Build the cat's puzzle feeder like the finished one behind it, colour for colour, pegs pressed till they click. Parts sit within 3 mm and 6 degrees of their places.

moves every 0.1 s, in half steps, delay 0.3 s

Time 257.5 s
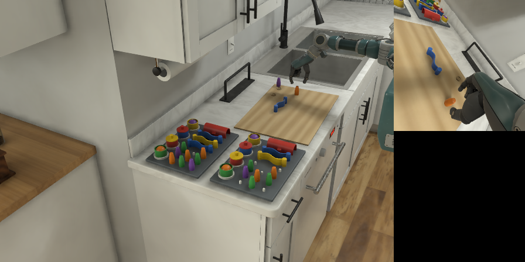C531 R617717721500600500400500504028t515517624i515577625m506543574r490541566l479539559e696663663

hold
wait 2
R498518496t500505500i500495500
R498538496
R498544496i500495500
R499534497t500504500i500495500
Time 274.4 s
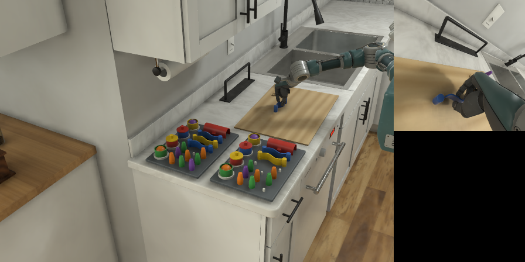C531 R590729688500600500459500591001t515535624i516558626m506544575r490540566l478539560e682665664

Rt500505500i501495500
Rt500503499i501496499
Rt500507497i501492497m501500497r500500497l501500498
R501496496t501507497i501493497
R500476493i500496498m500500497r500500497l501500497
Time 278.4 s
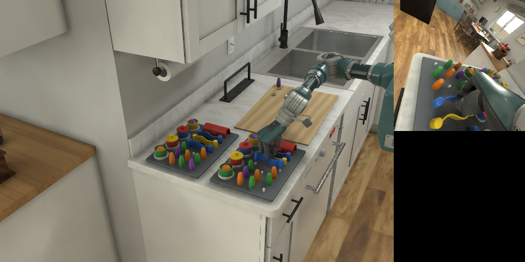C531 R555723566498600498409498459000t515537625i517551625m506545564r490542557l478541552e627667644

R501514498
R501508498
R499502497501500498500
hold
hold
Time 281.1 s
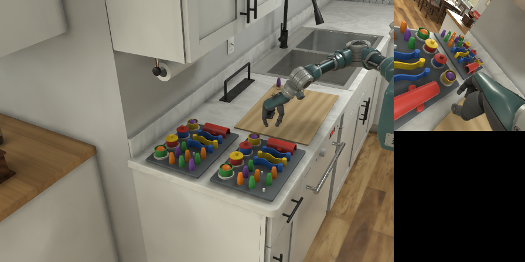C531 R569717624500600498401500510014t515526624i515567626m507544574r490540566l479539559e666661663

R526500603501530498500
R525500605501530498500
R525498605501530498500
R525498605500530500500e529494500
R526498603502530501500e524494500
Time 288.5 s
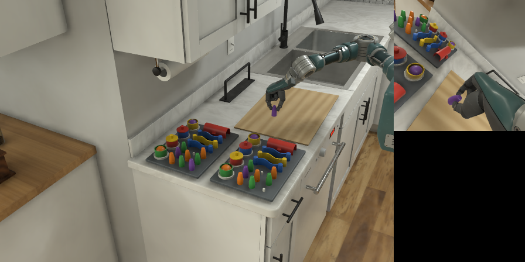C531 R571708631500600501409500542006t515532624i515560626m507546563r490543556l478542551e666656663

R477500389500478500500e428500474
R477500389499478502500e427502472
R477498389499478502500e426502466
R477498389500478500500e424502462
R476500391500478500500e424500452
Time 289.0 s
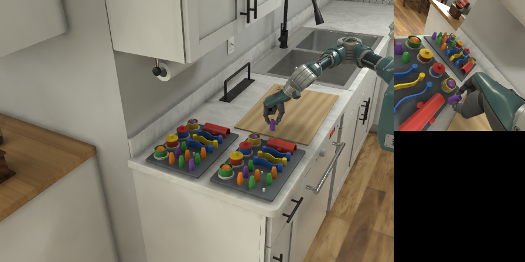C531 R565708602500600500403500522006t515532624i515560626m507546563r490543556l478542551e646656657

R476500391500478500500e426502449
R477498389500478500500e428502443
R477498389499478502500e432504441
R477500389499478502500e437500437
R477500389500478500500
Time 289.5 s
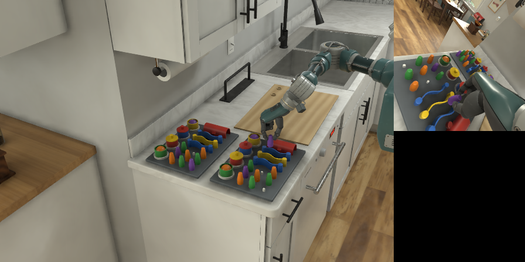C531 R558708573500600500400500502006t515532624i515560626m507546563r490543556l478542551e626656644

R477500389500478500500
R476502391499480502500
R479520400499480502500
R481540414500480500500
R490552447500484500500t502512497
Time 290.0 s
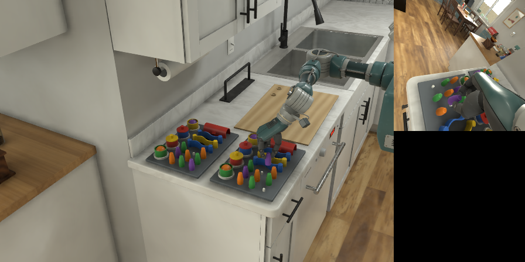C531 R551708544500600500402500482006t515532624i515560626m507546563r490543556l478542551e610657625

R498552479499490502500e500556490
R501532498e506548502
hold
hold
hold
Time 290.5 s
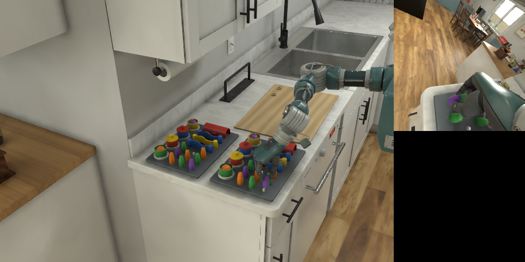C531 R548720532500600500405500470006t515532624i515560626m507546563r490543556l478542551e605667616

hold
hold
hold
R502500501
R502500504
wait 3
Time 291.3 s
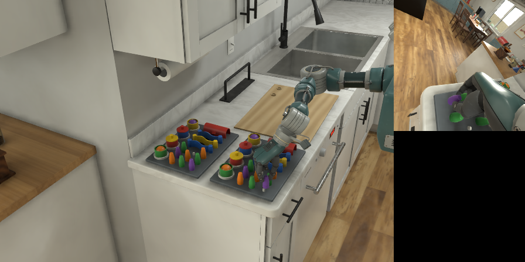C531 R548720533500600500404500470006t515532625i515560626m507546563r490543556l478542551e606668616

R497504498
R491508499
R494514498
R498516499e502524497
R503512499e504524501
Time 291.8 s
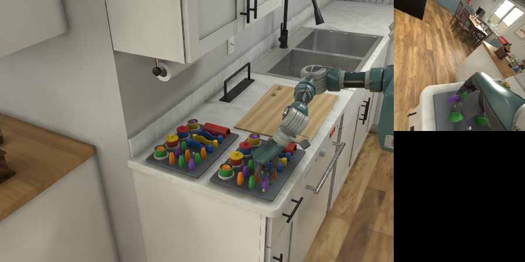C531 R547720533500600500404500470006t515532625i515560626m507546563r490543556l478542551e606668616

R503504499
hold
hold
hold
R501512498t502514495i503486495
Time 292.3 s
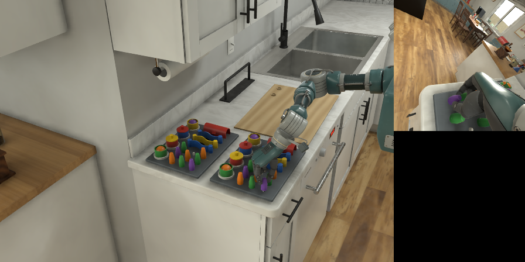C531 R547723533500600500404500470006t515532625i515560626m507546563r490543556l478542551e606672616

R501522498t502515495i503485495
R503526499
R503528499e506528499
R502528501e506526499
R502520501t501514496i502484495e504518498
R503512499e502514497
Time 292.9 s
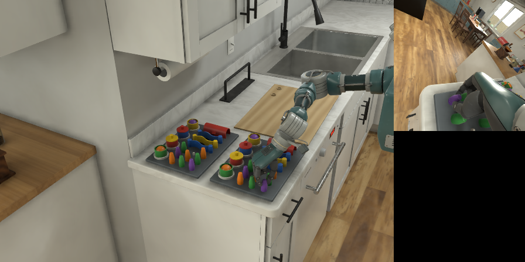C531 R547725533499600500405499470006t515532624i517560626m507546563r490543556l478542551e606674616

R503504499e502516497
Re503512499
hold
hold
R504504498t501507498i501492497
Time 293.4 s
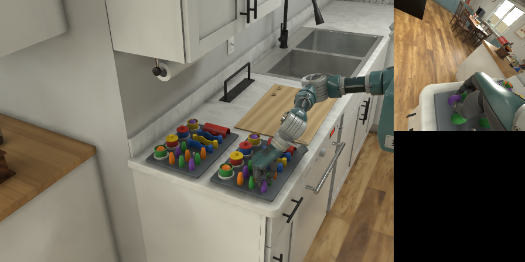C531 R547725533500600500405499470006t515532624i517560626m507546563r490543556l478542551e607677615

Rt500499500i500499500
R503502499i500501500
Rt500498500i500501500
R503500499t500498500i500501500
R503494499t500497500i500502500
R503470499i500503499
R503446502t501500500
R512430525i499503500m500499504r500498502l500499501
R521428554i499501500m500499506r501497504l501498505
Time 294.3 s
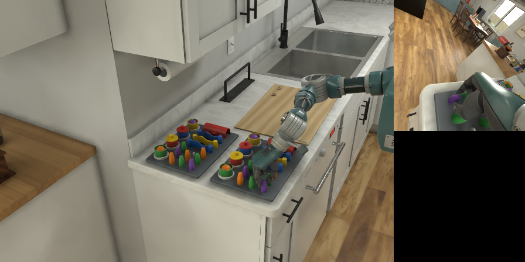C531 R547724533500600500404500470012t515528624i516564626m507546563r490543556l478542551e607676616

R531444582t499500500m499500506r500499506l500499503
R537466598m499500503r500500504l501499505e556482587
R541480606m500500502r500500502l501499504e566486587
R541484606m500500502r500500502e574490583
R539484605m500500502r500500502e582494579
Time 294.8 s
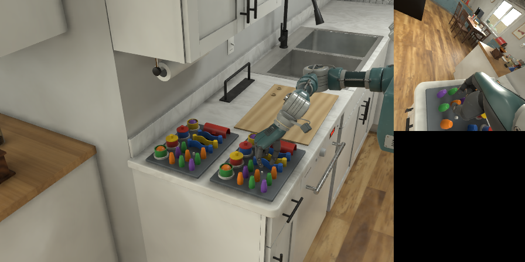C531 R552708546499600500404499470012t515528624i516566625m506545569r490540561l478540555e614668630

R538484604m500500502r500500502l500500501e586492572
R539486602m500500502r500500502
R539486602m500500502r500500502
R539486605
R538486604m500500501
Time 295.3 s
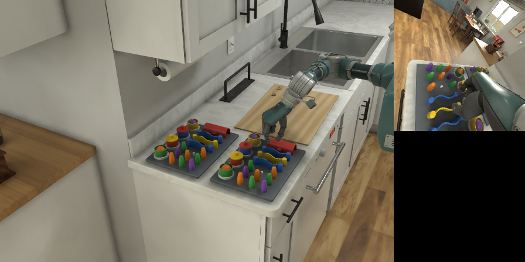C531 R562704575499600500404499470012t515528624i516566625m506544572r490540564l479539559e637666651

R539486602m500499501
R537486598e591484527
R531488582
R522490559
R511494530
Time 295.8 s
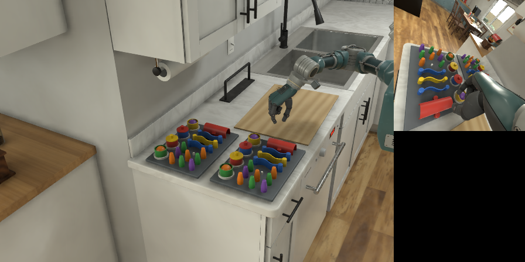C531 R573700604500600499405499470012t515528624i516566625m506544574r490540566l479539559e663664662

hold
R499500497503500499500
hold
hold
hold
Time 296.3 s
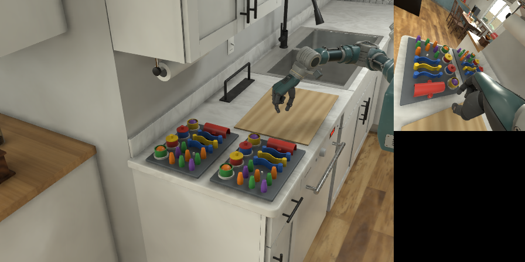C531 R577698615500600499405500470012t515528624i516566625m506543574r490540566l479539559e670663663

hold
hold
R499500494
hold
hold
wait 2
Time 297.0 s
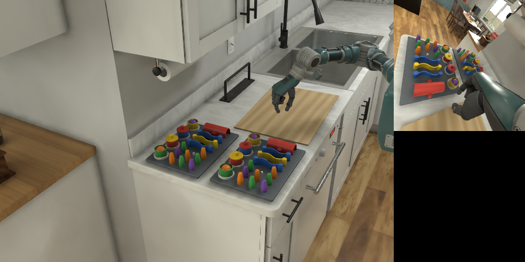C531 R577698615500600500405500470012t515528624i516566625m506543574r490540566l479539559e670663663

hold
hold
hold
hold
hold
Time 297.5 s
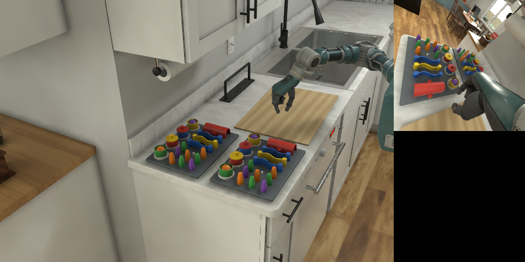C531 R577698615500600500405500470012t515528624i516566625m506543574r490540566l479539559e670663663

hold
hold
hold
hold
hold
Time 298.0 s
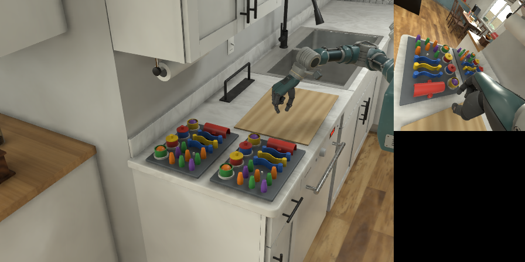C531 R577698615500600500405500470012t515528624i516566625m506543574r490540566l479539559e670663663

done
